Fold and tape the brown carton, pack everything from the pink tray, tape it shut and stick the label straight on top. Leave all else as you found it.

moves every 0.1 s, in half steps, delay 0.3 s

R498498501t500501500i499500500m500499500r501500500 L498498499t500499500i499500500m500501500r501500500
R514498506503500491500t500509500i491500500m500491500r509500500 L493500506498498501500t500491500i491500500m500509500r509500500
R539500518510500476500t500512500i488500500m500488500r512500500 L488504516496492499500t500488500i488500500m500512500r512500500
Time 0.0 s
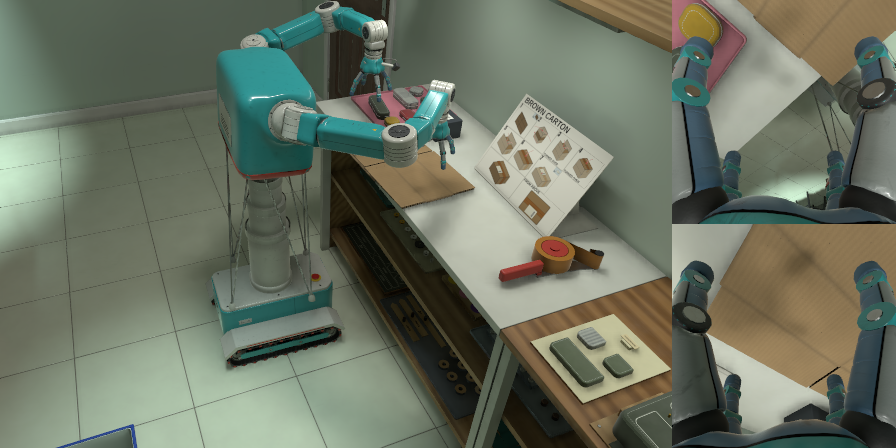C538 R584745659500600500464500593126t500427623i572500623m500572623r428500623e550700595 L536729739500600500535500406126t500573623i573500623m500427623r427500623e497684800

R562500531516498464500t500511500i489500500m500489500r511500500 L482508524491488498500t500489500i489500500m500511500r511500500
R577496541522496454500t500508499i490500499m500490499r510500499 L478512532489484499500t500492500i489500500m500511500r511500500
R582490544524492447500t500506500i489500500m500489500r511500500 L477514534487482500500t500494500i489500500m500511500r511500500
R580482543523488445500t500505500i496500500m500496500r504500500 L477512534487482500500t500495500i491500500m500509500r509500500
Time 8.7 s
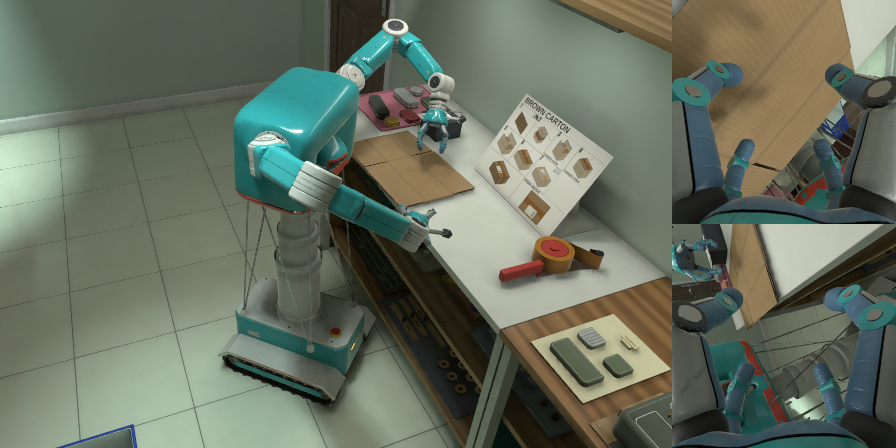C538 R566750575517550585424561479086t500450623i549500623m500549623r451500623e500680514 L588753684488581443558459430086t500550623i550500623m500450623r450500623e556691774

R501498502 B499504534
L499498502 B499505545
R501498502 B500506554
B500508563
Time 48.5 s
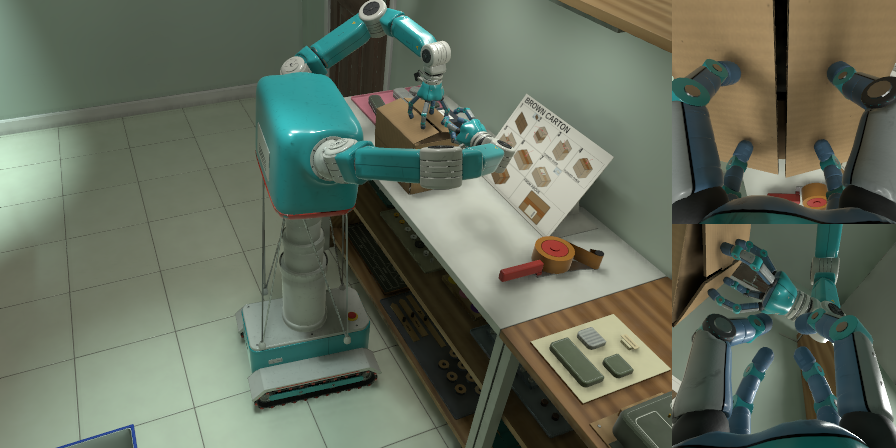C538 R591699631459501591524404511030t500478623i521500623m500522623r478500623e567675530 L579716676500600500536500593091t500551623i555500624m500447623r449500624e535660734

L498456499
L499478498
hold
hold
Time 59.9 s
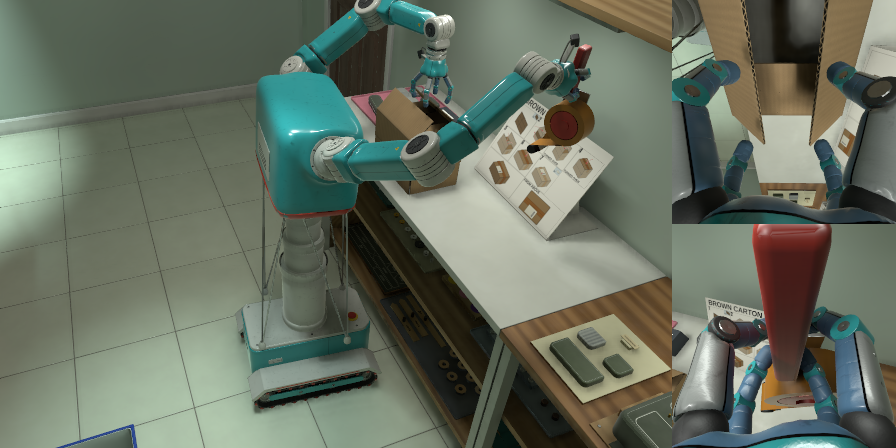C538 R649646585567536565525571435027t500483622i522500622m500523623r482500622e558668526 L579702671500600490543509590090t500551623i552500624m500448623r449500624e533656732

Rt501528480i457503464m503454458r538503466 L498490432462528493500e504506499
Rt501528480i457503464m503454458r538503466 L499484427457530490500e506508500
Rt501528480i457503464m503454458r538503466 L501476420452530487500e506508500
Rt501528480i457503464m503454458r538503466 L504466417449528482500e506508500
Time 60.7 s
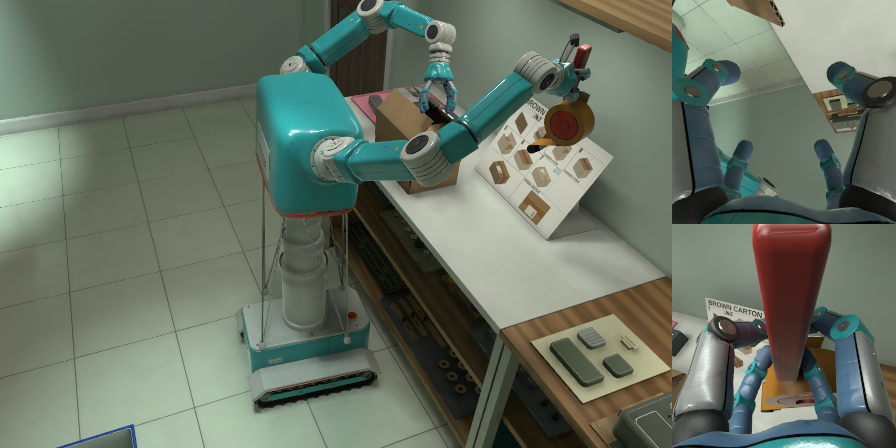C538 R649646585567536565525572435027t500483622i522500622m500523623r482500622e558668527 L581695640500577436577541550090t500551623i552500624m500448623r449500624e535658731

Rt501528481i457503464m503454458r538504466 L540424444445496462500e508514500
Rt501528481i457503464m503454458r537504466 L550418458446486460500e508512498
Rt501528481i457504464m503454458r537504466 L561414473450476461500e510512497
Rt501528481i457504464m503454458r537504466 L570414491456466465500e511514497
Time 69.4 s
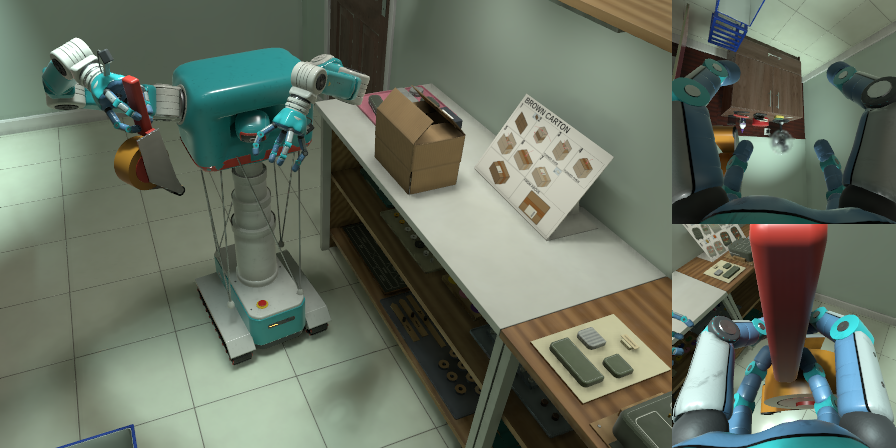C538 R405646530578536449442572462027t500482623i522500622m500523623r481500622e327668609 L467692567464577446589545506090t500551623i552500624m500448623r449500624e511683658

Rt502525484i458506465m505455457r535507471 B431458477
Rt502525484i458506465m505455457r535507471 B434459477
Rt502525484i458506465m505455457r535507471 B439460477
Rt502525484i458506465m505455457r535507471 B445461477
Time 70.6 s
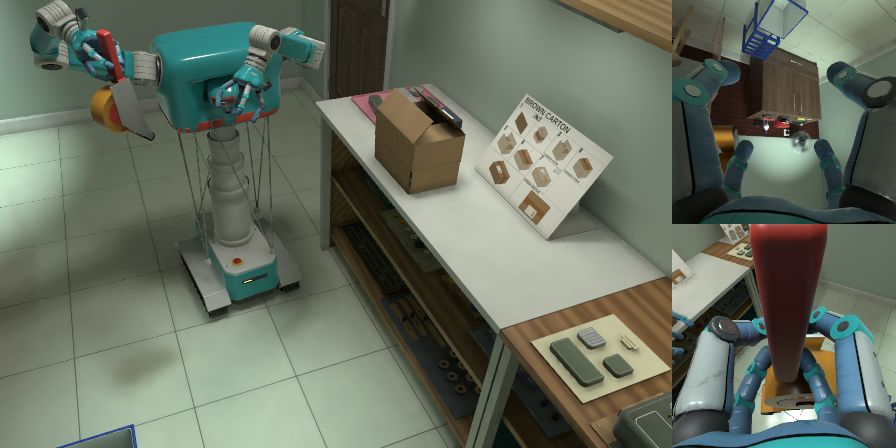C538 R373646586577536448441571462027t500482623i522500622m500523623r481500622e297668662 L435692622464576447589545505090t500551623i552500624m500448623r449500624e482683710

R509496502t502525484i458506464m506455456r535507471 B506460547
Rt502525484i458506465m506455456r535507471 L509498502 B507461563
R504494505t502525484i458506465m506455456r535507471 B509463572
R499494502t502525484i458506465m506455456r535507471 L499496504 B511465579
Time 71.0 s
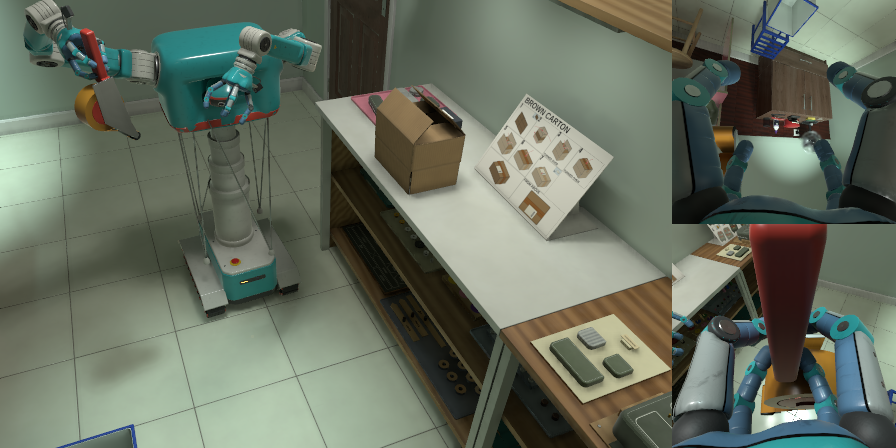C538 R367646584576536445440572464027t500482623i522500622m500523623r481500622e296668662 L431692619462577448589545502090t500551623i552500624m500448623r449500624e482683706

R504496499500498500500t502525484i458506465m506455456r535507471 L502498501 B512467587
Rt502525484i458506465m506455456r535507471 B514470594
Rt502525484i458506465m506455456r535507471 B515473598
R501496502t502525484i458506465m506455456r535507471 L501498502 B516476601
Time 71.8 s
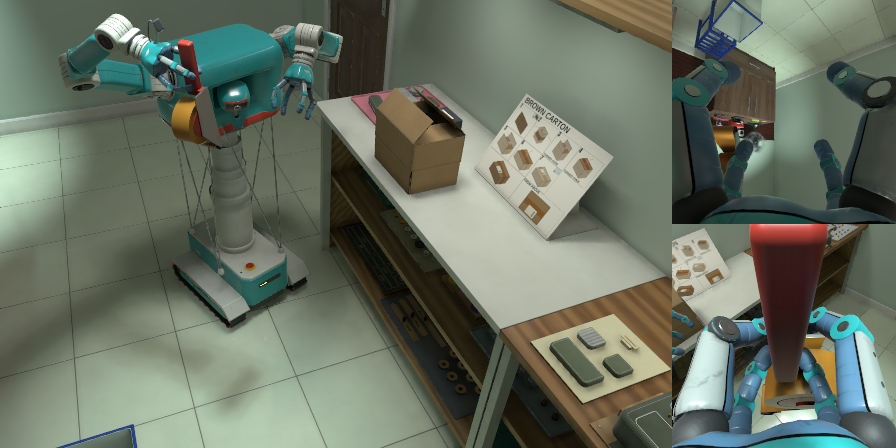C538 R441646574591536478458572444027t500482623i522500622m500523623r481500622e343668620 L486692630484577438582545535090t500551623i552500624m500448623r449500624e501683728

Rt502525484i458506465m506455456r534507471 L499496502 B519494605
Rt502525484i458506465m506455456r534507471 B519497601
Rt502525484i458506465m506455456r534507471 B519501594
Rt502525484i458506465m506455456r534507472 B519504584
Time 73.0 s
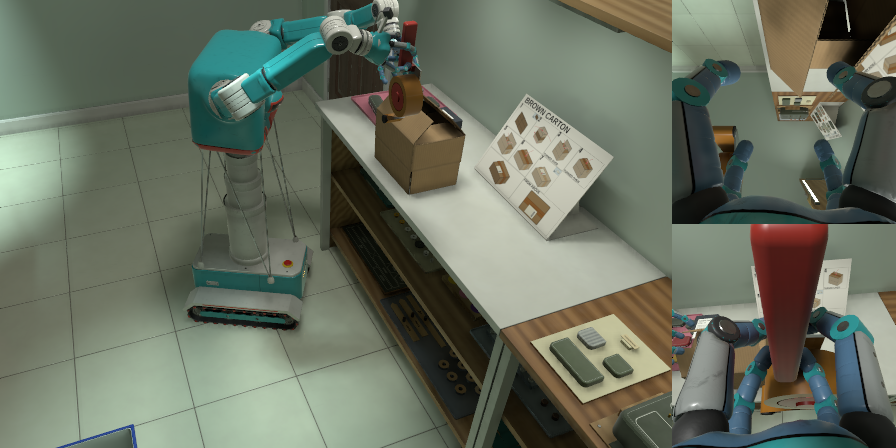C538 R559646623584536541503572430027t500482623i522500622m500523623r481500622e454668596 L559692695527577442541546579090t500551623i552500624m500448623r449500624e508683780

Rt502525484i458507465m506455456r534508472
Rt502525484i458507465m506455456r534508472
Rt502525484i458507465m506455456r534508472
Rt502525484i458507465m506455456r534508472 L496496499
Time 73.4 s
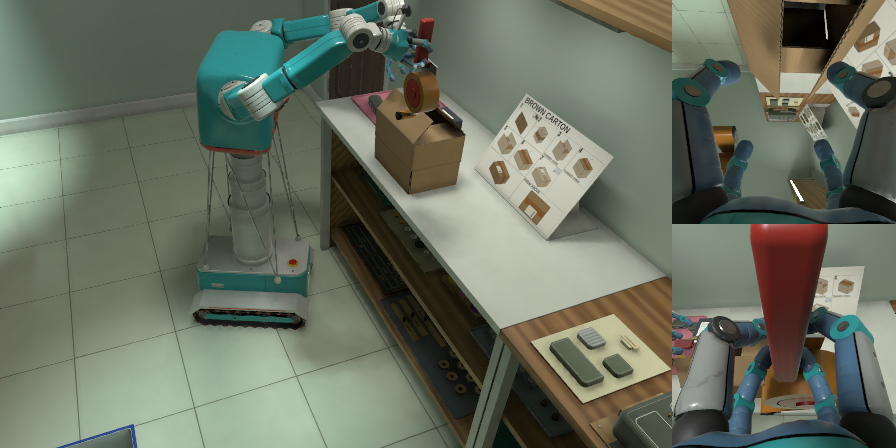C538 R562646624584537541503571430027t500482623i522500622m500523623r481500622e458668596 L561692696528577442540545580090t500551623i552500624m500448623r449500624e509683781

Rt502525484i458507465m506455456r534508472
Rt502525484i458507465m506455456r534508472
Rt502525484i458507465m506455456r534508472
Rt502525484i458507465m506455456r534508472
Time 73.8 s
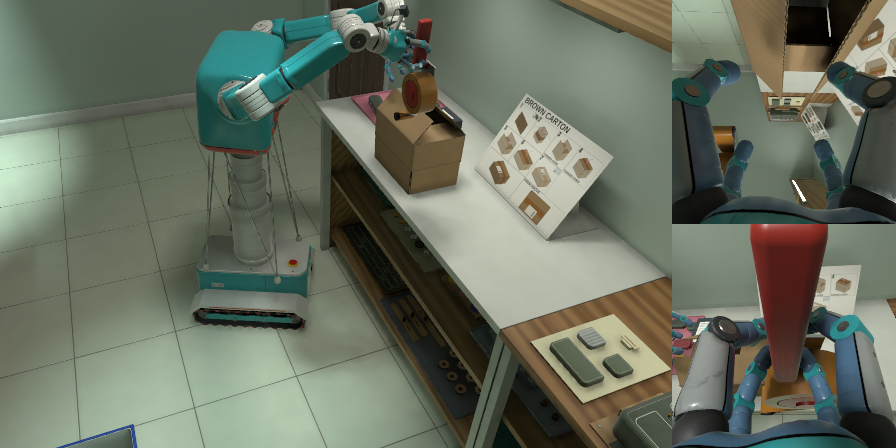C538 R561646623584537540502571430027t500482623i522500622m500523623r481500622e457668596 L561692695528577442541545579090t500551623i552500624m500448623r449500624e510683780

Rt502525485i458507466m506455457r534508473
Rt502525485i458507466m506455457r534508473
R502500501t502525484i458507465m506455456r534508472 L498498501t500507500i506500500m500493500r493500500 B500500500
R518516505t502525484i458507465m506455456r534508472 L503500503t500514500i514500500m500486500r485500500
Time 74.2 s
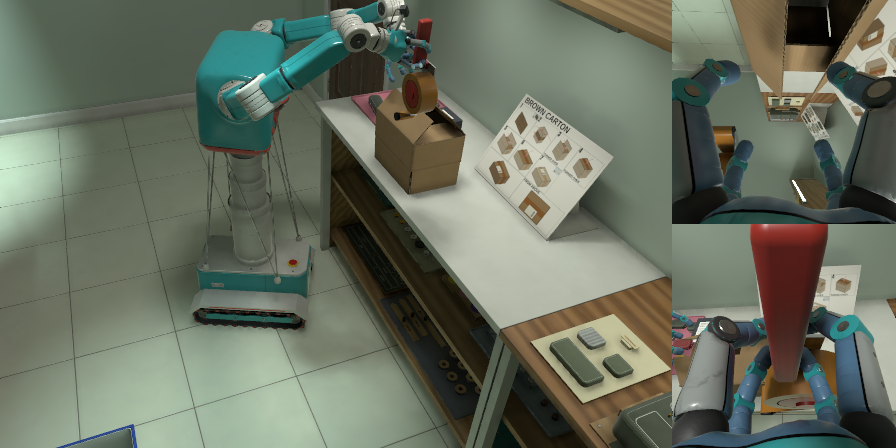C538 R561646623584537540502571430027t500482623i522500622m500523623r481500622e457668596 L561692695528577442541545579090t500551623i552500624m500448623r449500624e510683780

R540536507t502525485i458507465m506455456r534508473 L510504505
R552548513499500498500t502525485i458507466m506455457r534508473 L507502508i508500499
R562556517499498496500t502525485i458507466m506455457r534508473 L507502508i503500499r497500499
R568562517t502525485i458507465m506455457r534508473 L511504509
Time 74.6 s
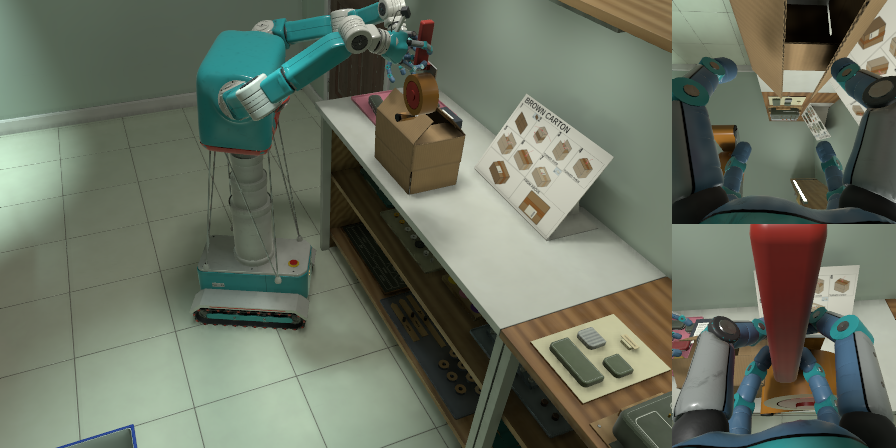C538 R566651623584537540502571430027t500482623i522500622m500522623r481500622e459669597 L563693695527577442541545579112t500563624i563500624m500437624r437500624e511683779

R567562513498500499500t502525485i458507466m506455457r534508473 L511504507
R562558513t502525485i458507466m506455457r534508473 L506502507
R560558511499500496500t502525485i458507466m506455457r534508473 L503500503
R562560511t502525485i458507465m506455457r534508473 L507502502
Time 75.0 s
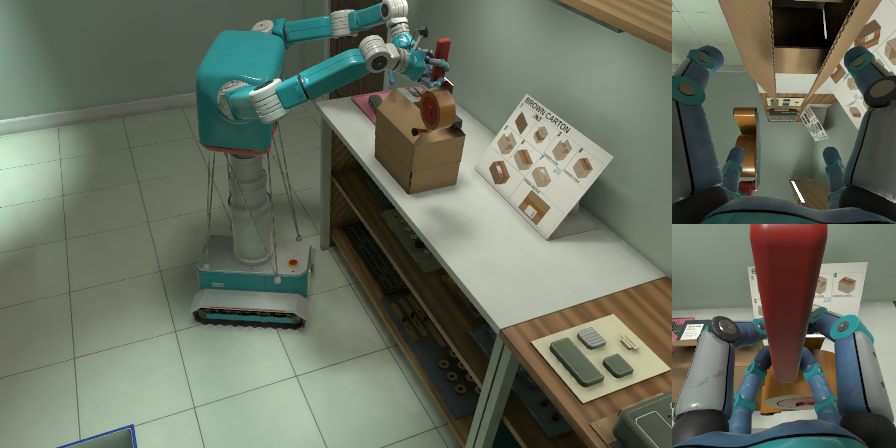C538 R579663626584536541504571430027t500482623i522500622m500522623r481500622e469673599 L565694697527577442541546579117t500565623i566500623m500435623r435500623e510684780

R558564512t502525485i458507465m506455457r534508473 L509504502
R544564522498502499500t502525485i458507465m506455457r534508473 L507504504
R528562529t502525485i458507466m506455457r534508473 L506502505
R505548530499500498500t502525485i458507465m506455457r534508473e504510499 L506500505
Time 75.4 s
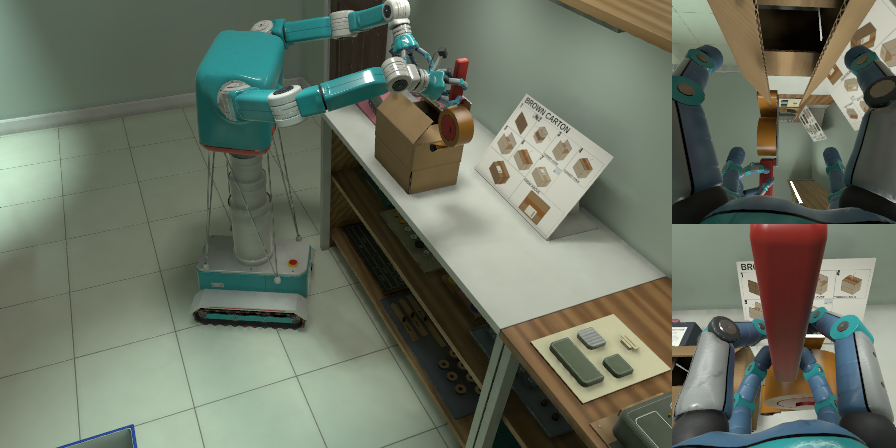C538 R595680630584535541505571429027t500482623i522500622m500522623r481500622e480680604 L567696698527577442541545579117t500565623i566500623m500435623r434500623e510685780

R492532523t502525485i458507465m506455457r534508473 L506502505
R491508511t502525485i458507466m506455457r534508473
R495498504t502525485i458507466m506455457r534508473
Rt502525485i458507466m506455457r534508473 L498496501
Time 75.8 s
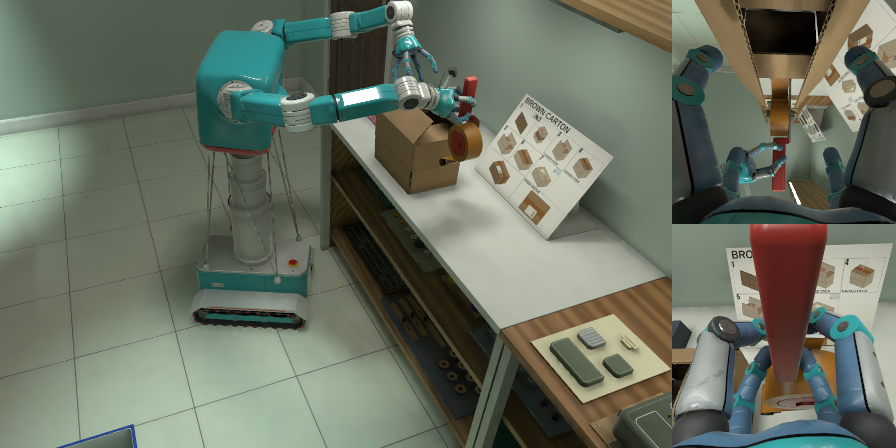C538 R599691635585535540505570429027t500482623i522500622m500522623r481500622e482683604 L569697698528577442541546579117t500565623i566500623m500435623r434500623e510685779

Rt502525485i458507465m506455457r534508473
Rt502525485i458507465m506455457r534508473
Rt502525484i458507465m506455456r534508473
Rt502525484i458507465m506455456r534508473
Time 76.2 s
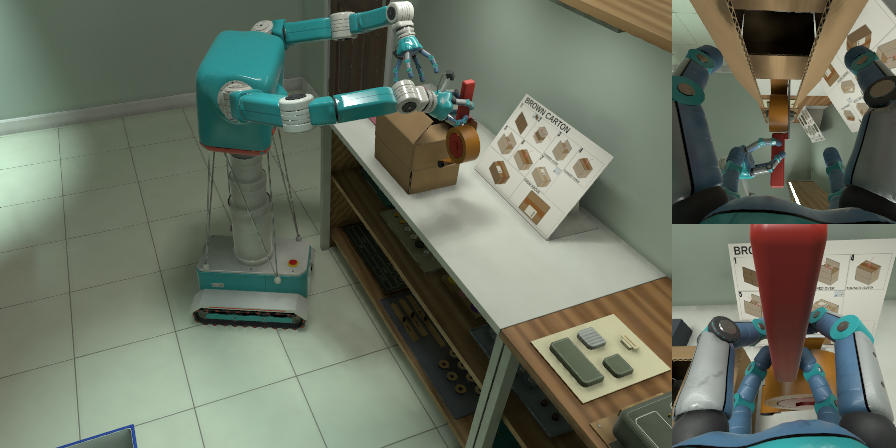C538 R599693636585535540505570429027t500482623i522500622m500522623r481500622e482683604 L570697699528577442541546579117t500565623i566500623m500435623r434500623e510685779

R496492501t502525485i458507466m506455457r534508473
R496490499t502525485i458507465m506455457r534508473
Rt502525485i458507465m506455457r534508473
Rt502525484i458507465m506455456r534508473
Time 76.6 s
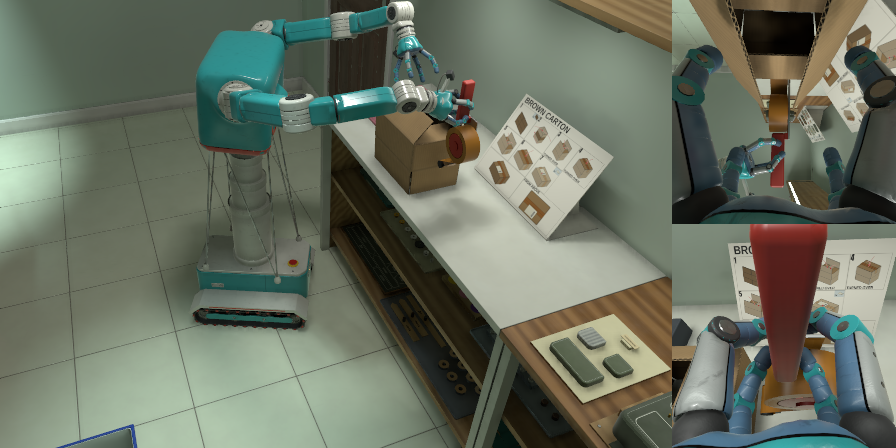C538 R598692636585535540505570429027t500482623i522500622m500522623r481500622e482683604 L569697699528577442541546579117t500565623i566500623m500435623r434500623e510685779

R496494501t502525484i458507465m506455456r534508473
Rt502524484i458507465m506455456r534508473 Lt500498500i498500500m500501500r502500500
Rt502524485i458507465m506455457r534508473 L498508499t500496500i494500501m500505501r506500501
Rt502524485i458507465m506455457r534508473 L497522497500502500500t500499500i499500500m500501500r501500500
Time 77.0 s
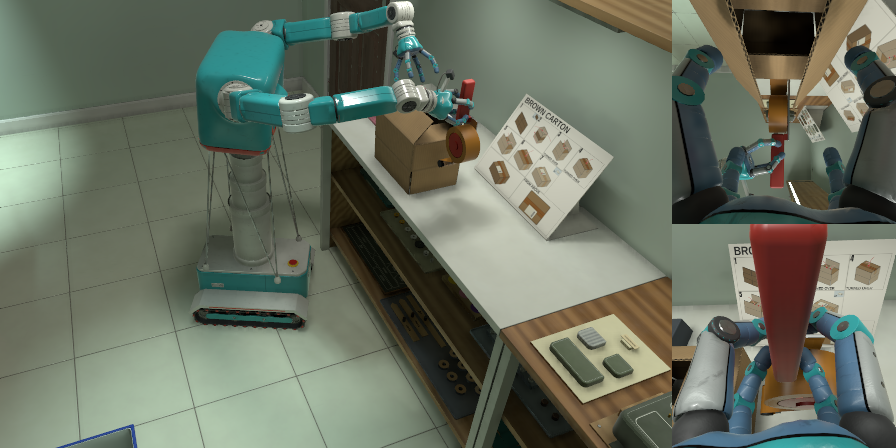C538 R598692636585535540505570429027t500482623i522500622m500522623r481500622e481683604 L569697699528577442541545579117t500565623i566500623m500435623r434500623e510685779

Rt502524485i458507465m506455457r534509473 L497538497t500496500i493500501m500507501r507500501
Rt502524485i458507465m506455457r534509473 L497548497t500501500i500500499m500499500r499500500
Rt502524485i458507465m506455457r534509473 L497552497t500497501i494500501m500506501r506500501
Rt502524485i458507465m506455457r534509473 L496554499t500501499i503500499m500498499r498500499
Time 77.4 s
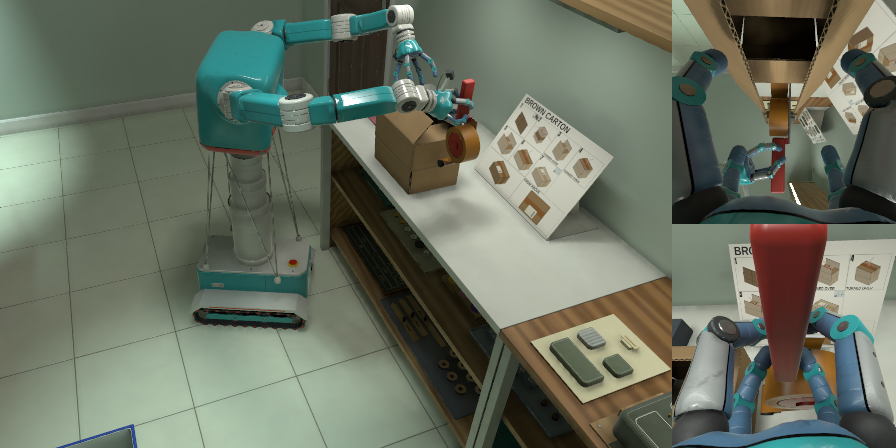C538 R598692636585535540505570429027t500482623i522500622m500522623r481500622e481683604 L569703698527577442541545579109t500561624i561500624m500439624r439500624e511689780

Rt502524485i458507465m506455457r534509473 L496556501t500501499r498500499
Rt502524485i458507465m506455457r534509473 L499558502i505500499
Rt502524485i458507465m506455457r534509473 L499554502t500503500i505500500
Rt502524485i458507465m506455457r534509473 L501544502t500504500i507500499
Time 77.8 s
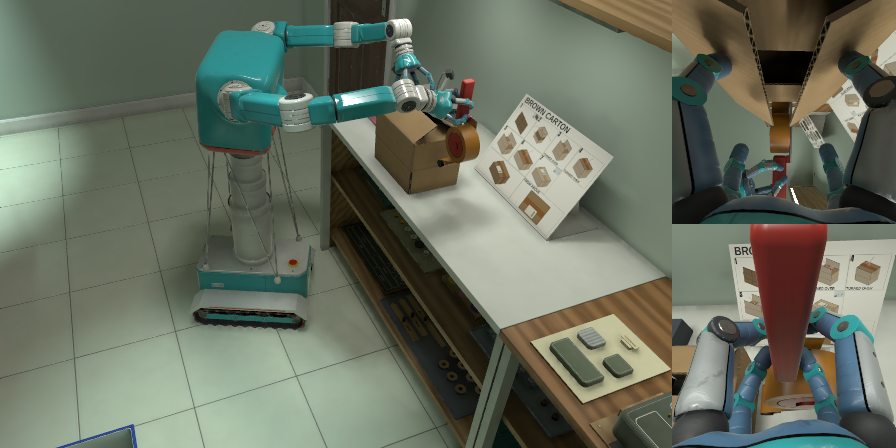C538 R598692636585535540505570429027t500482623i522500622m500522623r481500622e481683604 L569714698527576441542546579109t500560623i559500623m500438624r439500623e513696783

Rt502524485i458507465m506455457r534509473 L500530500t500506500e502512508
Rt502524485i458507465m506455457r534509473 Lt500507499i510500498
Rt502524485i458507465m506455457r534509473 L502522499t500508499i511500498
Rt502524485i458507465m506455457r534509473 Lt500509499i512500498
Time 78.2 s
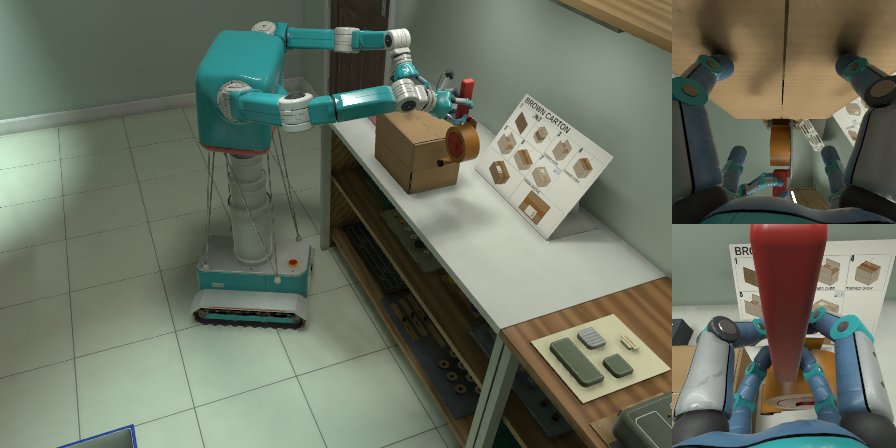C538 R598692636585535540505570429027t500482623i522500622m500522623r481500622e481683604 L569719698527576441542545579108t500559624i557500624m500437623r438500623e514700785

Rt502524485i458508465m506455457r534509473 Li513500498
Rt502524485i458508465m506455457r534509473 Lt500510498i514500497
Rt502524485i458508465m506455457r534509473 Lt500511498i515500497
Rt502524485i458508465m506455457r534509473 Lt500512497i517500497
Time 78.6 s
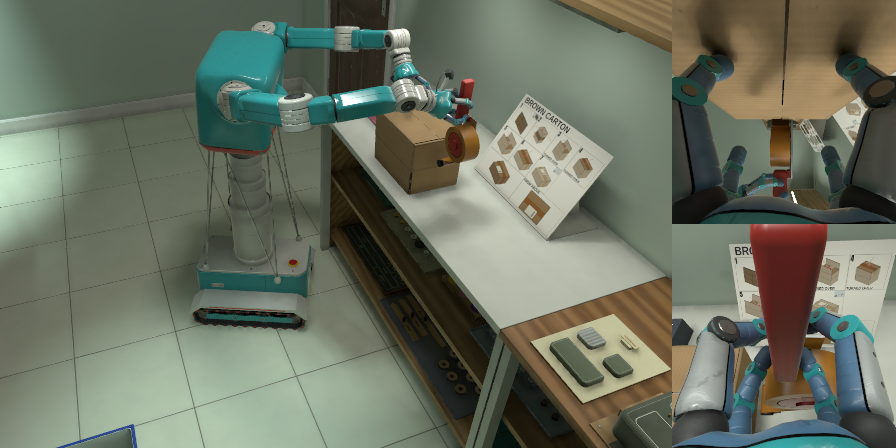C538 R598692636585535540505570429027t500482623i522500622m500522623r481500622e481683604 L569719698528577442542545579108t500559624i557500624m500437623r438500623e514699785

Rt502524485i458508465m506455457r534509473 Lt500513497i518500496
Rt502524485i458508465m506455457r534509473 Li519500496
Rt502524485i458508465m506455457r534509473 Lt500513497i519500495
Rt502524485i458508465m506455457r534509473 Lt500514497i520500495
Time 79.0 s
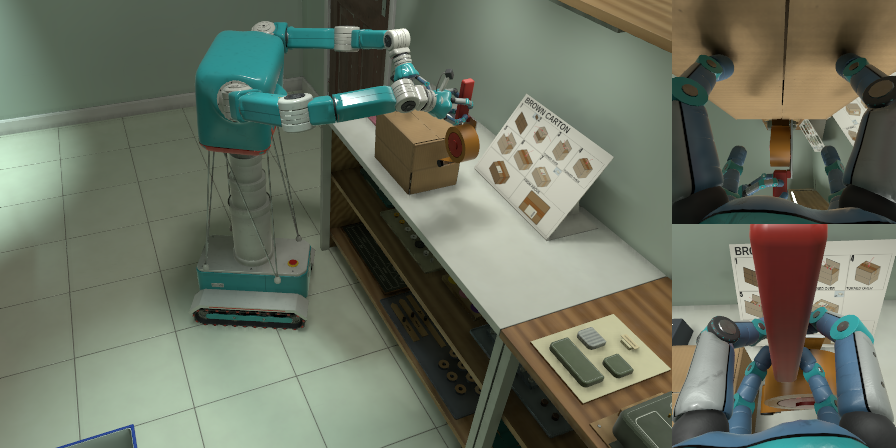C538 R598692636585535540505570429027t500482623i522500622m500522623r481500622e481683604 L569719698527577442542545579109t500559624i558500624m500437623r438500623e514699785

Rt502524485i458508465m506455457r534509473 Li521500494
Rt502524485i458508465m506455457r534509473 Lt500515496i522500494
R499496504t502524485i458508465m506455457r534509473 Li522500493
R498496507t502524485i458508465m506455457r534509473 Lt500515496i523500493
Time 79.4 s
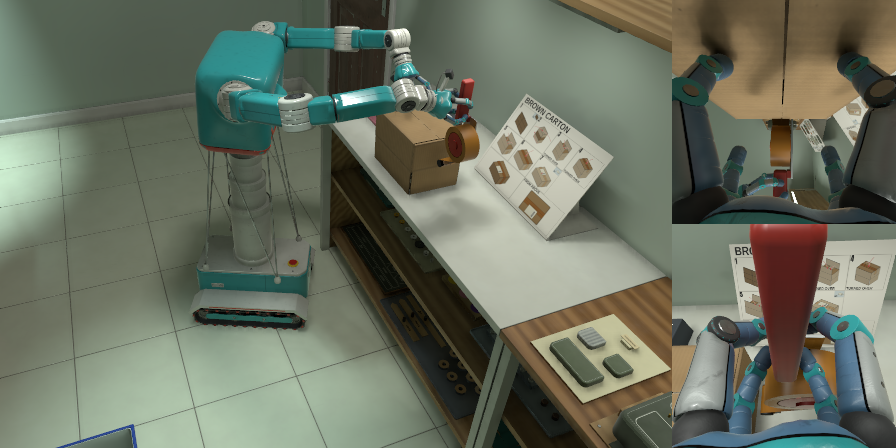C538 R598692636585535540505570429027t500482623i522500622m500522623r481500622e481683604 L569719698527576442542545579110t500560624i558500624m500437623r438500623e514699785

R497496509t502524485i458508465m506455457r534509473 Li523500493
R495498510t502524485i458508465m506455457r534509473 Li523500492
R495498512t502524485i458508465m506455457r534509473 Li523500492
R497496511t502524485i458508465m506455457r534509473 L503522503i524500492
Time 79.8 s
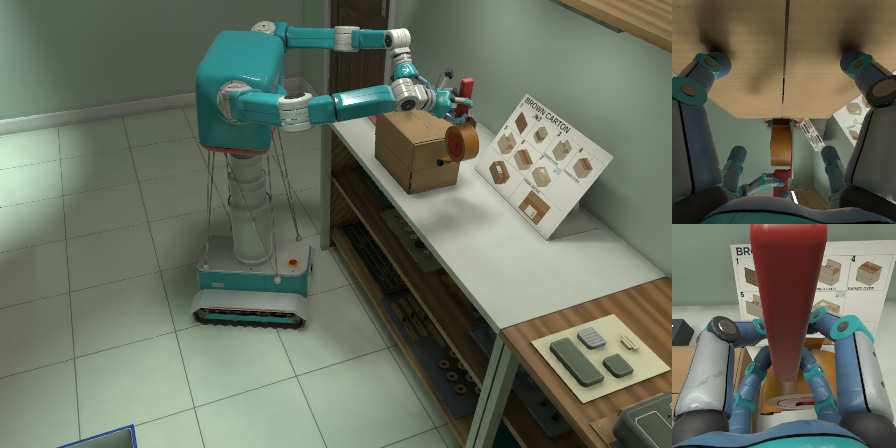C538 R597692637585534540505570429027t500482623i522500622m500522623r481500622e481682604 L569719697527576441542545579112t500563623i560500624m500437623r438500623e514699785

R498494513t502524485i458508465m506455457r534509473
R496496514t502524485i458508465m506455457r534509473 Li523500492
R495496512t502524485i458508465m506455457r534509473 L501524504i523500492
R495496510t502524485i458508465m506455457r534509473
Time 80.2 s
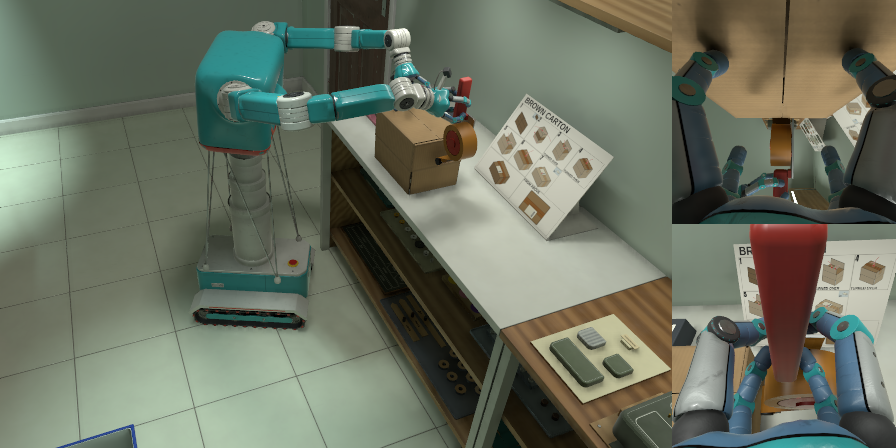C538 R596692640585534540505570429027t500482623i522500622m500522623r481500622e481681604 L569718697527576441542546579113t500564623i562500623m500437623r438500623e514699785

R495496512t502524485i458508465m506455457r534509473 L501522504t500511497
R497496511t502524485i458508465m506455457r534509473
R497496511t502524485i458508465m506455457r534509473 Lt500510497
R495496512t502524485i458508465m506455457r534509473 Lt500509497
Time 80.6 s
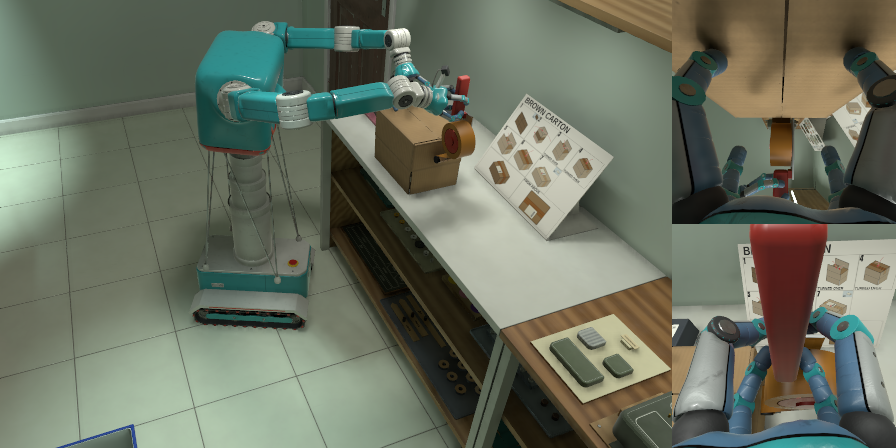C538 R596692642585535540505570429027t500482623i522500622m500522623r481500622e480680604 L569718697527576441541546579114t500565623i563500623m500437623r438500623e514699785

R495496512t502524485i458508465m506455457r534509473 Lt500509498
R495496510t502524485i458508465m506455457r533509473 Lt500508498
R495496512t502524485i458508465m506455457r533509473 Lt500507498
R495496512t502524485i457507464m506455457r533509474 Lt500507498
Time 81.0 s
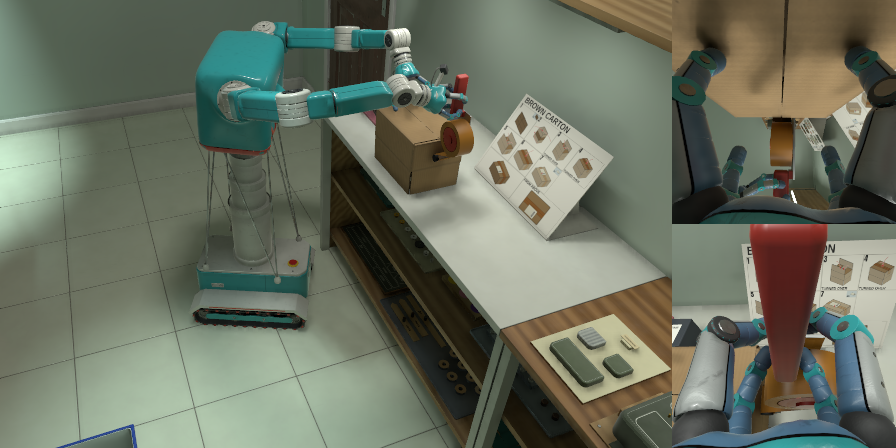C538 R595692644585535540505570429027t500482623i522500622m500522623r481500622e480679604 L569718697527576441541546579115t500565622i563500623m500437623r438500623e514699785

Rt502525485i456507462m506455457r533509474
R500496500500500500500t502525485i456507461m506455457r534509474 Lt500506499i520500492
Rt502525485i458507464m506455457r534509474 Lt500505499
R500496500502500501500t502525485i458508466m506455457r534509474
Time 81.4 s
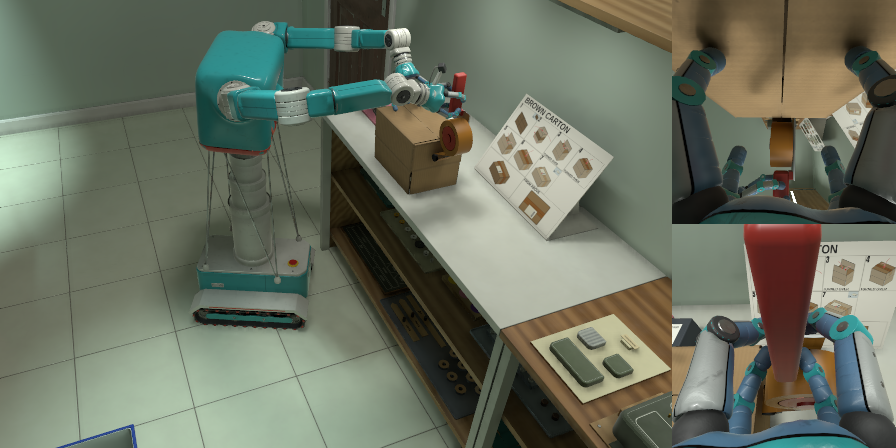C538 R594692646585535540505569428027t500482623i521500622m500522623r481500622e479678604 L569718697527576441541546579114t500565622i564500623m500437623r438500623e514699785

Rt502525485i458508466m506455457r534509474 Lt500505499
Rt502525485i459508466m506455457r534509474 Lt500504499i519500492
R499496502t502525485i458508466m506455457r534509474
R499496502502500501500t502525485i458508465m506455457r534509474 Lt500503500
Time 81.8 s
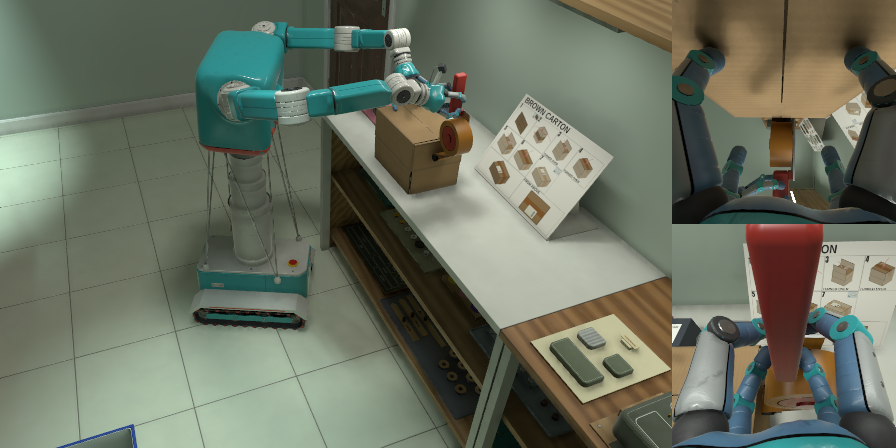C538 R594692645585535540505569428027t500482623i521500622m500522623r481500622e479678604 L569718697527576441541546579114t500565623i564500623m500437623r438500623e514699785

R502496499512502505500t502525485i458508465m506455457r533509474 Li518500493
R504498499519502509500t502525485i457507464m506455457r533509474 Lt500503500i517500494
R503500503517500509500t502525484i456506458m506455457r533509473 Lt500503500
R500496508t502526484i455506457m506455457r533509474 Lt500503500i515500495
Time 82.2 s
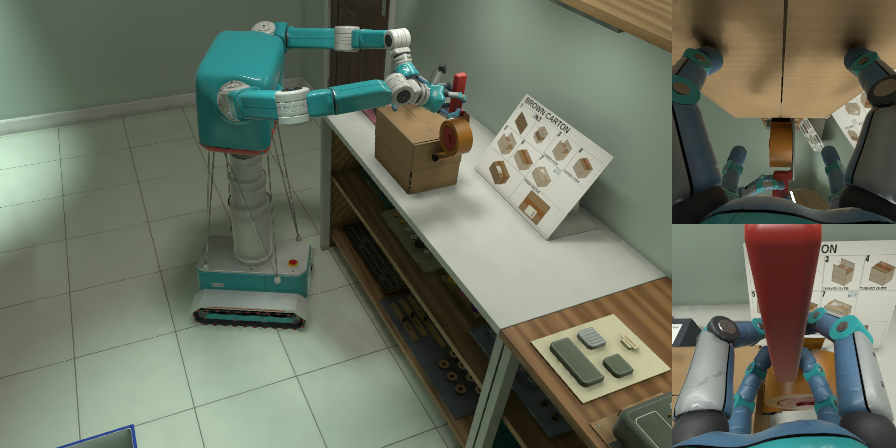C538 R595692645585534540504571430028t500481623i521500622m500522623r481500622e479678604 L569718697528576442541545579114t500564623i566500622m500437623r438500623e514699785

R497484511t502526484i456506459m506455457r533509474 Li514500496
R497472509t502526484i459507464m506455457r533509474 Lt500503499
R498466509t502526484i459507465m506455457r533509474 Lt500502499i513500496
R498466509t502526483i459507464m506455457r533509474 Li512500497
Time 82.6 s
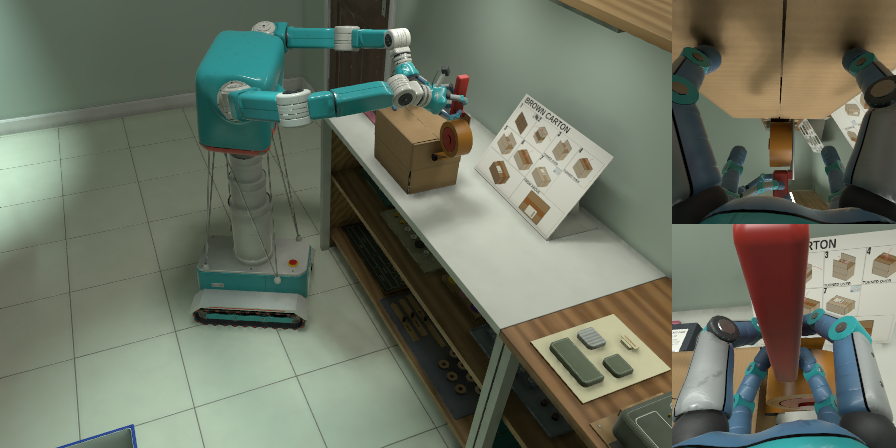C538 R595691644584535541502574432028t500481623i520500622m500522623r481500622e480679605 L569718698527577442541545579113t500564623i566500622m500437623r438500623e514699785

R498464509t502526483i458507462m506455457r533509474 Li511500497
R497464509t502526483i458507463m506455457r533509474
R497464509t502526484i458507464m506455457r533509474 Li510500498
R498466507t502526483i458507463m506455457r533509473 Lt500501500i509500498
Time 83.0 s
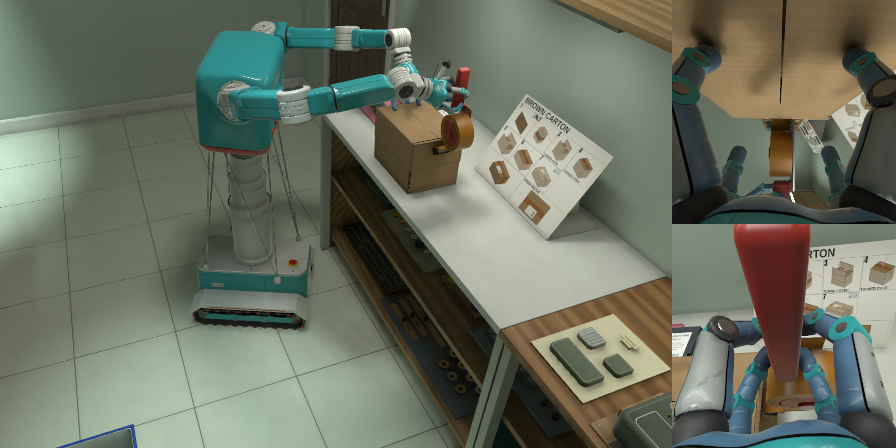C538 R595685644584535541502574432028t500481623i520500622m500523623r481500622e481677606 L569718698527577442541546579113t500564623i566500622m500437623r438500623e514699785

R498466507507500502500t502526483i458507463m506455457r533509473
R497466509504500501500t502526483i459507464m506455457r533509473 Li508500498
R495470512502498501500t502526484i460508467m506455457r533509474
R497478509499500498500t502526484i459508467m506455457r534509474 Li507500499
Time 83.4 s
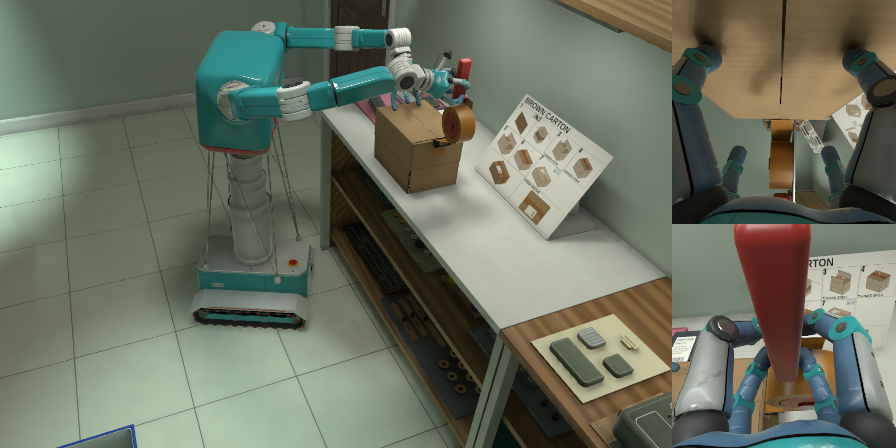C538 R595679644584535541502573432028t500481623i520500622m500522623r481500622e481675607 L569718698526577442541546579113t500564623i566500622m500437623r438500623e514699785

R497484509t502525484i459508466m506455457r534509474 Lt500500501i506500499
R493492512500500500500t502525484i459508466m506455457r534509474
R493504512498500501500t502525484i459508466m506455457r534509474 Li505500499
R495512512495500497500t502525484i459508466m506455457r534509474
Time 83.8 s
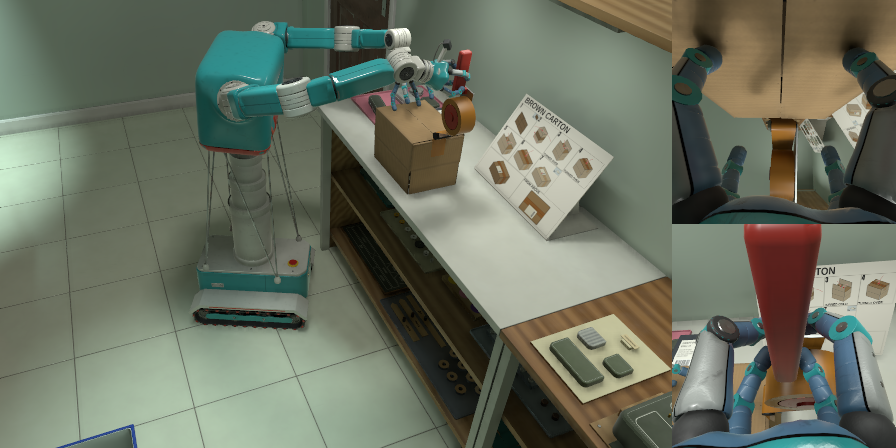C538 R594674647585534541503573432028t500481623i521500622m500522623r481500622e481673608 L569718698526577441541546579113t500564623i566500623m500437623r438500623e514699785

R494512516495500497500t502525484i459508466m506455457r533509474 Li504500499
R491508519t502525484i459508466m506455457r534509474 Lt500499500
R490510522t502525484i459508466m506455457r534509474 Li503500500
R492510521498500501500t502525484i459508466m506455457r534509474 Li503500500
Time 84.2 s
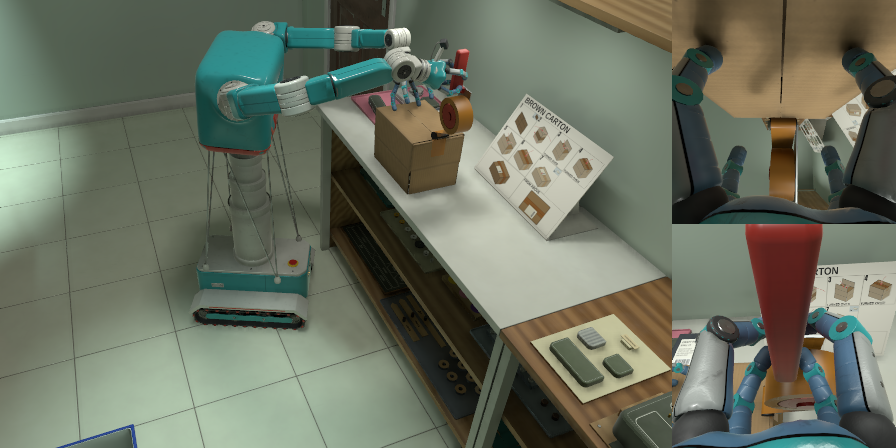C538 R593676650585534540504572430027t500481623i521500622m500522623r481500622e480672608 L568718698527577442541546579113t500564623i566500623m500437623r438500623e514699785

R496510516t502525484i459508466m506455457r534509474 Li502500500
Rt502525484i459508466m506455457r534509474
Rt502525484i459508466m506455457r534509474 Li502500500
Rt502525484i459508466m506455457r534509474
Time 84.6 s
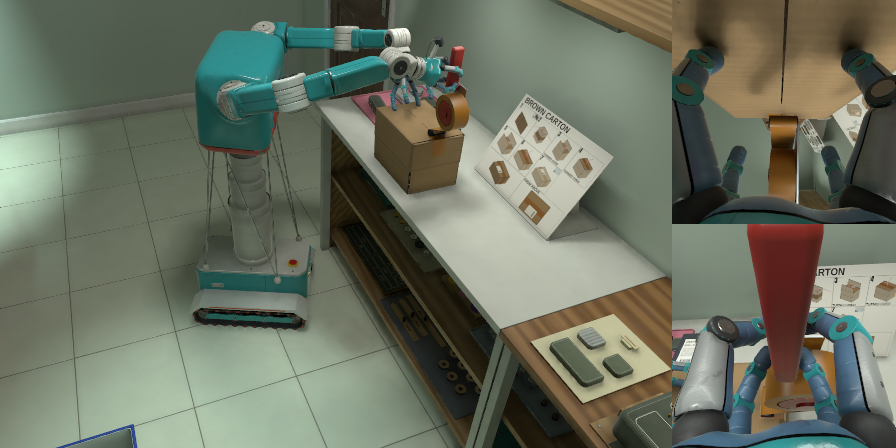C538 R591676654585534540504572430027t500481623i521500622m500522623r481500622e478670608 L568718698526577442541546579112t500563623i565500623m500437623r438500623e514699785

R502510501t502525484i459508466m506455457r533509474 Lt500497500i498500500m500503500r504500500
R494508523494500500500t502525484i459508466m506455457r533509474e494482508 Lt500489500i488500500m500512500r512500500
R483508547489500499500t502525484i459508466m506455457r533509474 Lt500488500i487500500m500512500r513500500
R477508561491500498500t502525484i459508466m506455457r533509474 Li485500501m500512500r512500500
